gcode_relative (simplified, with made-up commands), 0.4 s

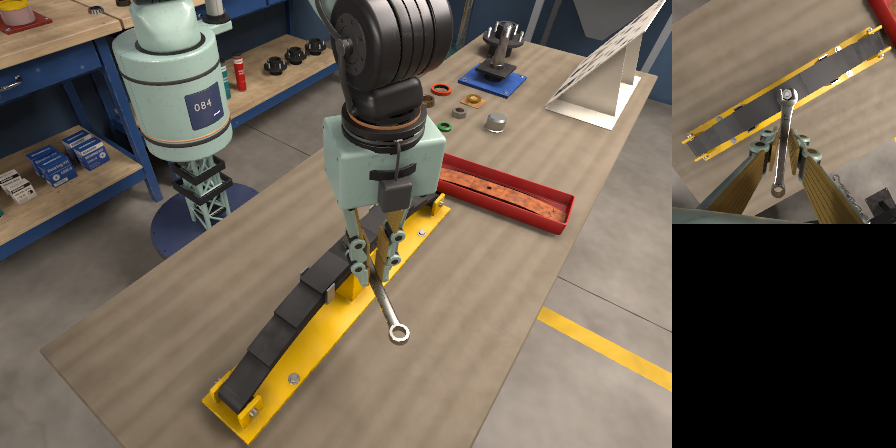R 971 -322 156, 2 2 -100, 60 80 3, 18. Camera 1172 -674 645, -43 56 -71, 78 62 2

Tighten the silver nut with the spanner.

G91 G1 X-18.3 Y-14.7 Z0.0 A-0.4 B0.3 C-16.4 S0.2
